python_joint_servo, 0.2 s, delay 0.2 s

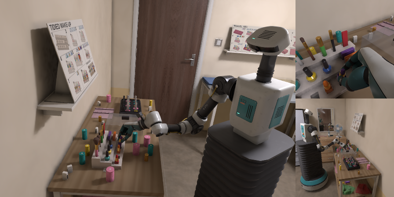R joints 4 23 107 -14 -67 100, 512 -416 73, 64 12 -76, 21 -98 2, 4, tips 16 33 124, 16 59 126, 7 45 63, -10 43 55, -22 42 51. Torso joints 312. Base. Camera 949 476 751, -51 -77 -39, -85 52 8
arm.servo_j([0.078, 0.397, 1.860, -0.244, -1.174, 1.749])
arm.gripper.move(0.004)
arm.move_thumb(0.016, 0.033, 0.124)
arm.move_index(0.016, 0.059, 0.126)
arm.move_middle(0.007, 0.045, 0.063)
arm.move_ring(-0.010, 0.043, 0.055)
arm.move_little(-0.022, 0.042, 0.051)
torso.move(0.312)
base.move(0.000, 0.000, 0.000)

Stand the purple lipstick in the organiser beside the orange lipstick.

arm.servo_j([0.073, 0.381, 1.850, -0.272, -1.162, 1.757])
arm.gripper.move(0.000)
arm.move_thumb(0.017, 0.043, 0.122)
arm.move_index(0.018, 0.050, 0.123)
arm.move_ring(-0.011, 0.044, 0.055)
